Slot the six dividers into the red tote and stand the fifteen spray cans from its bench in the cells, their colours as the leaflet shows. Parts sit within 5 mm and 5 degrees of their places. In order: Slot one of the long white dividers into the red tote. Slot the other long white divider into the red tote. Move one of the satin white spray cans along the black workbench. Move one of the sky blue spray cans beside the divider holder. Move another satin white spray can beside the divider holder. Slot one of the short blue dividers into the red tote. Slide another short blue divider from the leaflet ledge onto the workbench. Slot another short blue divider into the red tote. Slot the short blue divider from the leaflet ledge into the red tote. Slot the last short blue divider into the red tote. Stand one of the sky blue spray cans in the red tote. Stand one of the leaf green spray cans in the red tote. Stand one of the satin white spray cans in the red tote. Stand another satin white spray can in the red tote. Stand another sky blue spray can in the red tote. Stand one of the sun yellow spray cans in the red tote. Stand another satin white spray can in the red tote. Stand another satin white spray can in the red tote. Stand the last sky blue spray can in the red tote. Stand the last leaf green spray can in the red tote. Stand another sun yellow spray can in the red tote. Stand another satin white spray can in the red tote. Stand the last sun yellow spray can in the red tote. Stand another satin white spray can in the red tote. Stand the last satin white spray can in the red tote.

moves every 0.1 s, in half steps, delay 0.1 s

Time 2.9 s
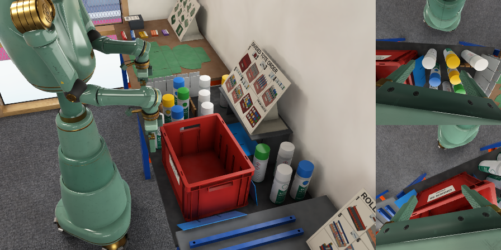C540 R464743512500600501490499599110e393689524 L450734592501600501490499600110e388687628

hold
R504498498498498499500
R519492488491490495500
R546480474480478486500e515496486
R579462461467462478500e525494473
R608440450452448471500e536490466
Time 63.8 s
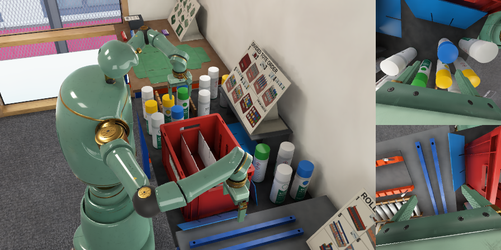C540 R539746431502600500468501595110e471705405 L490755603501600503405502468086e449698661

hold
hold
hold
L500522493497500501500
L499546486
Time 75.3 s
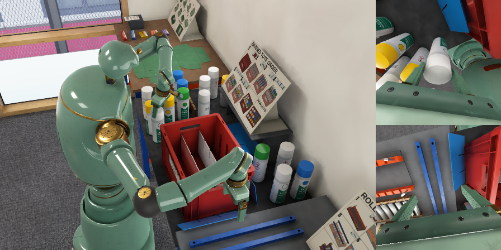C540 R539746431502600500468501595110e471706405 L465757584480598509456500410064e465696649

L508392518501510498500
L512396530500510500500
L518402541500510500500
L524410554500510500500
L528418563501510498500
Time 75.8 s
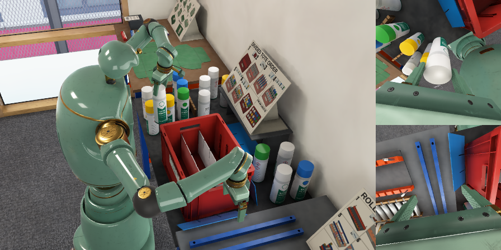C540 R539746431502600500468501595110e471706405 L468732591481598511448500414064e456684652

L532428572501512498500
L535438581500512500500
L539450591500512500500
L540460593501510498500
L541468596501510498500
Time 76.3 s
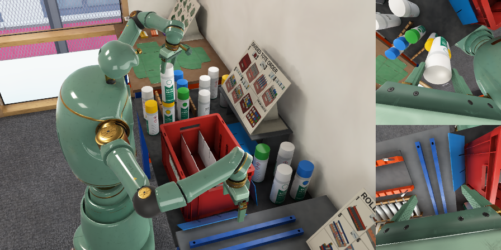C540 R539746431502600500468501595110e471706405 L478716613482598513439500420064e441675657

L542476597501510498500
L543484600501510498500
L544488603501510498500
L544494603500510500500
L543498600503510499500
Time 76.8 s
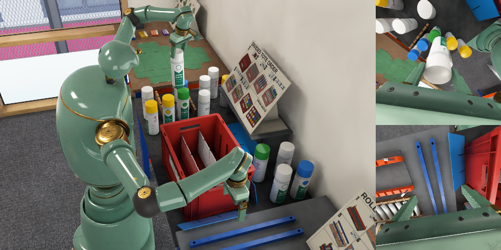C540 R539746431502600500468501595110e471706405 L491712642484598514432499427063e433672658

L543500600503510499500e515504498
L542504602503510499500e524510498
L542510602503510499500
L542512602503510499500
L541518599503510499500
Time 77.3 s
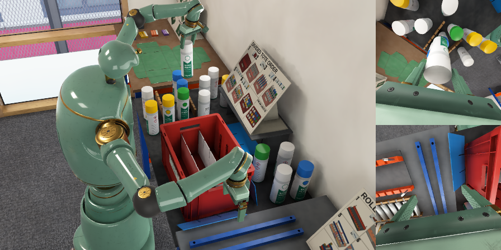C540 R539746431502600500468501595110e471706405 L501713666485598515426499433063e438673657

L542524597503510499500e554530490
L539534595503510499500e562538490
L537546591503510502500e566540479
L534558580503510502500
L529572568504508500500
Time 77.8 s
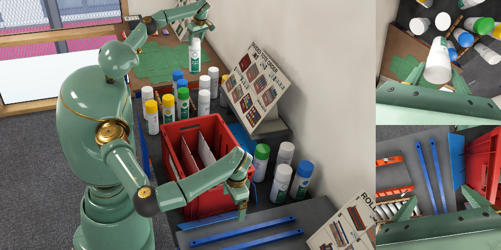C540 R539746431502600499468501595110e471706405 L513725693486598516420499440063e457684652

L518588548503506499500
L509598528502506501500
L502604513
L499606502502504501500
L497606498
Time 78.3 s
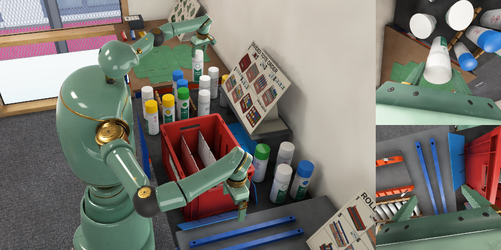C540 R539746431502600500468501595110e471706405 L517752700488598518417500444063e460698654

L497600498499502502500
L497584498499502502500
L498562499502502501500
L497540501
L497524501
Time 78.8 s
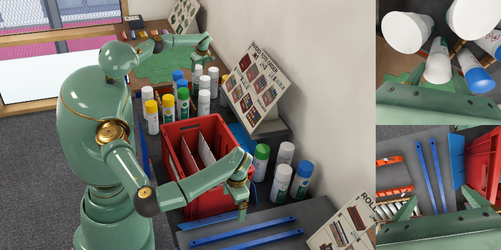C540 R539746431502600500468501595110e471706405 L516772700488598518416500445064e460709655

L498512499
hold
hold
hold
L499498502500500500500
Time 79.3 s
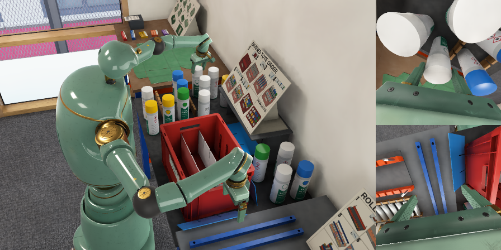C540 R539746431502600500468501595110e471706405 L517772699487597519416500445063e461709655

hold
hold
hold
hold
hold
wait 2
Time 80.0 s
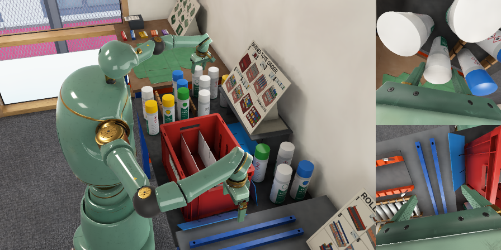C540 R539746431502600500468501595110e471706405 L517772699487597519416500445063e460709655

hold
hold
L500500500500500500517
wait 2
L498498499
hold
L497484501
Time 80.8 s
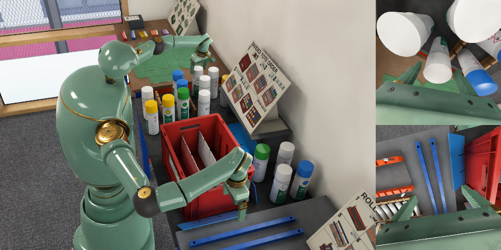C540 R539746431502600500468501595110e471706405 L517772699487597519416500445080e460709655

L497464501
L497444494497496501500
L496432479496488502495
L497444450492478502500
L500466418487470502495
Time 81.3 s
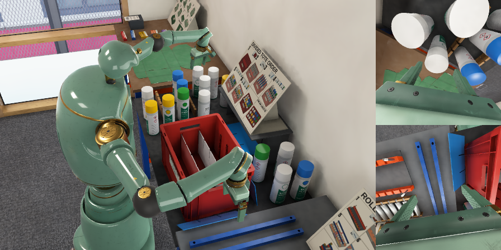C540 R539746431502600500468501595110e471706405 L516762698486598517419499442075e460703655

L500484402486468501500
L499490395484466500496
L500492391484466500500
L502492390484466500495
L503494388485466498500
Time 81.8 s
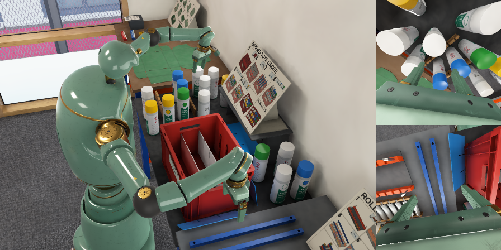C540 R539746431502600500468501595110e471706405 L516756672484599501439491422066e455698658

L502498387485466498496
L502498387484466500500
L502498390482464499495
L503498388482466499500
L502500387482466499496
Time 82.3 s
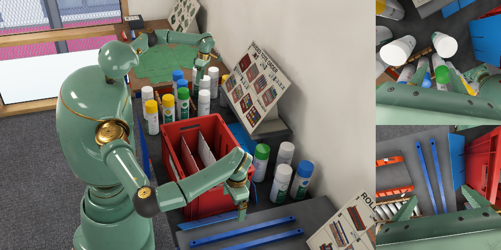C540 R539746431501600500468501595110e471706405 L517755643488598483466480408052e452701660

L503502388485466498500
L505504389485466498495
L505508389483466497500
L505512394483464497496
L504518395483464497500
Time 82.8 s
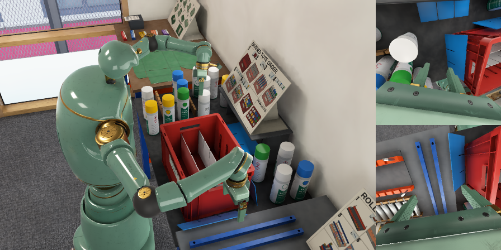C540 R539746431502600500468501595110e471706405 L519757610499594467498467406039e454709659

L505526398483466497497
L505542405483468497500
L507558418486468496500
L503558444490476497500
L500550472492486498500
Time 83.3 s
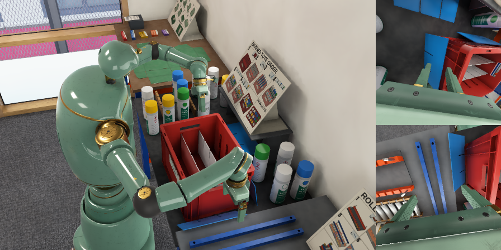C540 R539746431502600500468501595110e471706405 L520766588511590458522456413036e458718657

L501534491
L499516497
L500504500
hold
hold
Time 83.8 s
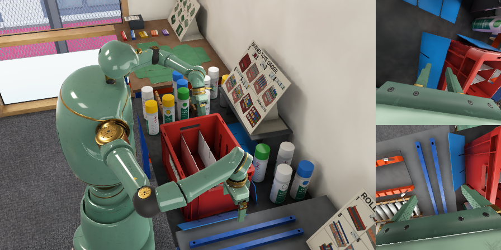C540 R539746431502600500468501595110e471706405 L520774584515588455527453416036e457723656

L504510489501498498500
L511522478
L511532474
L509536480
L503532483e512510488
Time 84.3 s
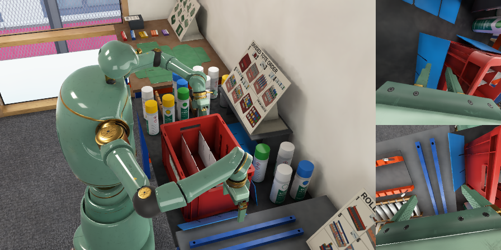C540 R539746431502600500468501595110e471706405 L522778581516588456527453416036e460725654

L502526489
L501518494
L499514497
L498508499
hold
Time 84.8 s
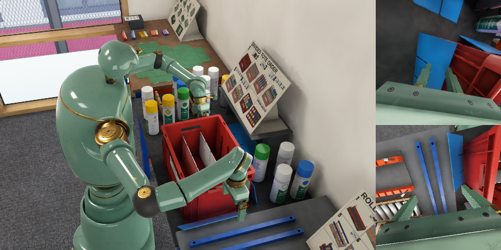C540 R539746431502600500468501595110e471706405 L523784579516588456527453416036e461728652

L498500508504500500500
L494496518508500502500
L490494524514500504500
L490492529518500506497
L490494529519500507500
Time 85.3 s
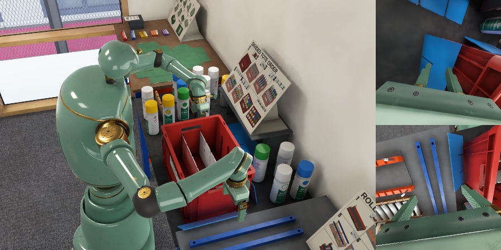C540 R539746431502600500468501595110e471706405 L521783584513592464528462412033e462724652

L491498527521500508492
L489502526516500505500
L489508526508500502491
L491512527503500502500
L491514523503500502500
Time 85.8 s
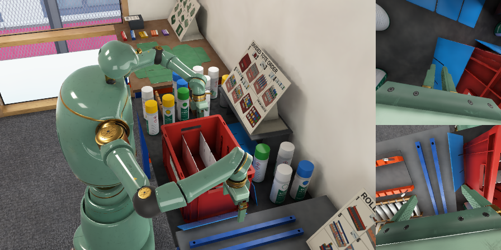C540 R539746431502600500468501595110e471706405 L519785591510596475530473408016e461721653

L495508513
hold
hold
L500500500500500500484
hold
hold
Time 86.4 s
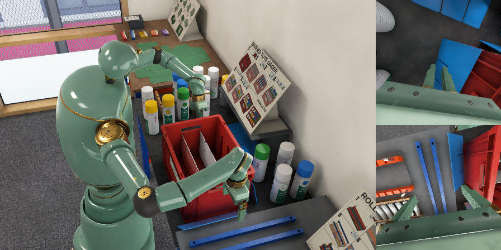C540 R539746431502600500468501595110e471706405 L518786593509597476530474408008e460722654

hold
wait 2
B499502498
B496506491
L497498501 B491513482
B486521473
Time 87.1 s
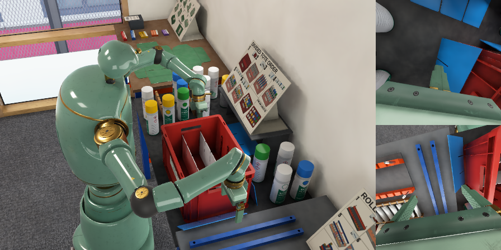C540 R534747430501600500471501596110e465706406 L518786592508597476527474407000e461722655

B482527464
B479532456
B476538449
B474542444
B473545440
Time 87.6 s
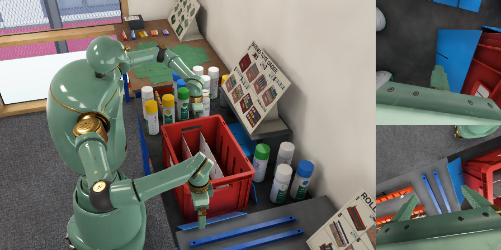C540 R500746425501600499488501599110e429706414 L512786588504597474511474404000e468722659

B472546439
B471547438
B471546439
B473543442
B475540447
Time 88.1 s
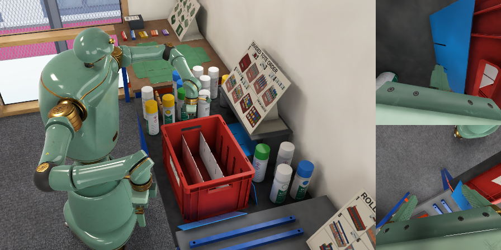C540 R460746428501600499509501600110e392706429 L505786585499597474491474404000e476722663

B477536453
B480530459
B485524468
B489517477
B493510486
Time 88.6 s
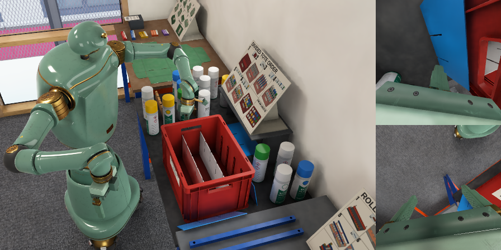C540 R430746436501600499524501597110e359706450 L500786583495597474476474407000e484722666

hold
hold
hold
hold
hold
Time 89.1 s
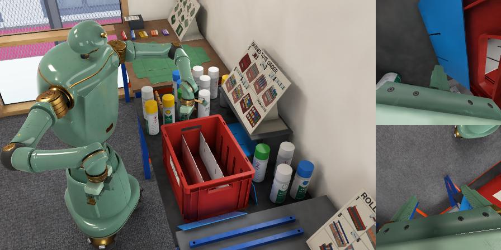C540 R428746436501600499525501597110e358706451 L499786583494597475475474407000e484722666

hold
hold
R507500527500498496495 L500474504503500499500
R515500558502498492487 L499446509
R521500582503496488500 L500424523505500499500
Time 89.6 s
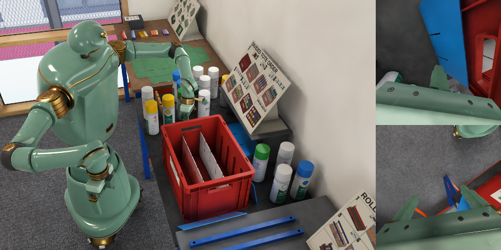C540 R430746440503600499525500597097e357706451 L499782583495597476475475406000e484720666

R527502600504494486491 L503414539510500499500
R529502608505494484500 L504414556511500497500
R531502609505494484492 L505422570511500497500
R531500609505494484500 L504434584513500498500
R529502608505494484492 L506444592513500498500
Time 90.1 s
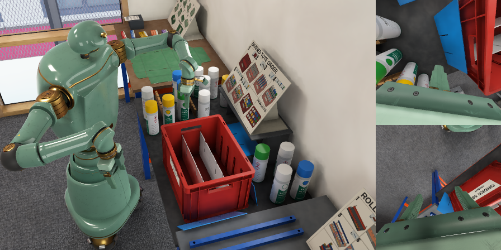C540 R438747470518598502519494598080e359706451 L501759599498599484475484405000e480706677

R529502608505494484500 L507452595512500500500
R531500609505494484491 L506458599512500500500
R530500611505494484500e552490503 L506466604513500498500
R530502611505494484492 L508470605511502497500
R531504609506494482500 L506474604510502499500
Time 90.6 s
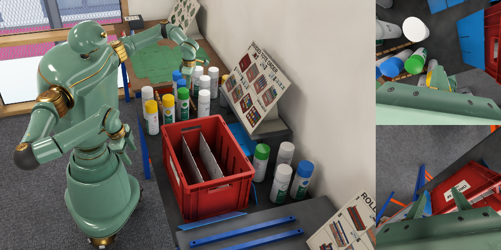C540 R446748496530595506514490599055e368705451 L503749623500600493474493404000e472702689

R531508609506494482492 L506480599510500499500
R529512608505494480500 L506486580510498499500
R529516608505494480492 L505490559507500500500
R530522606507492481500 L502494532
R529530603508492479492
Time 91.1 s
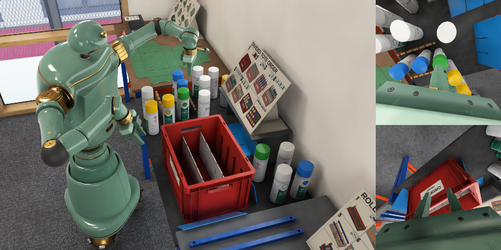C540 R455752527546588512505484598039e394707457 L504745644501600499474499403000e461703701

R529540601507492476500
R527548595508492475494
R527558588509490473500
R522568580509490473495
R519580570509490473500
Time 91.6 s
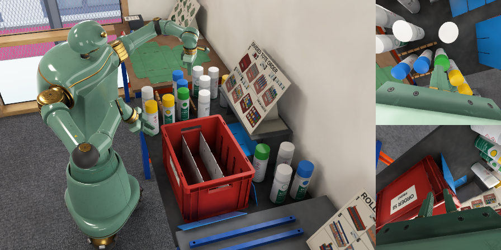C540 R462764550561576521494478597020e410720466 L504745645501600500474500403000e461703701

R517586557510490471497e489606531
R512594542510490471500e471598522
R508600530511492474500e458588517
R505602519510492476500e451576513
R502598513508490475500e449564512
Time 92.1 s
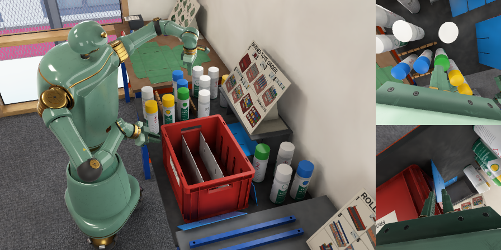C540 R466789562575557532481471594017e407746474 L505745644501600500474500403000e461703701

R497582505507492481500e457550510
R496562500505494487500
R498536499
R498516499
hold
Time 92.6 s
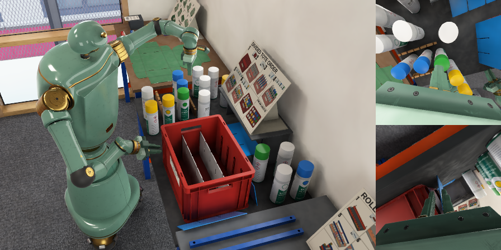C540 R466805564580546539473470591017e397758477 L504745644501600500474500403000e461703701

hold
hold
R513504510501498498500
R525510517503498499500
R527510518
R522508513502500501500
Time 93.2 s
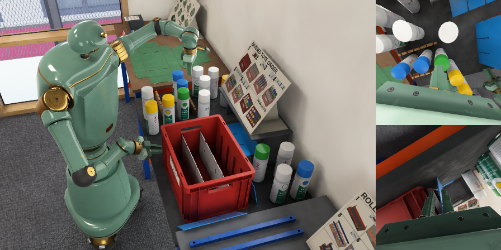C540 R469807566580545540472469591017e400760480 L504745644501600500474500403000e461703701

R519508511
R518510508
R517510510e518500513
R517510510
R517510507
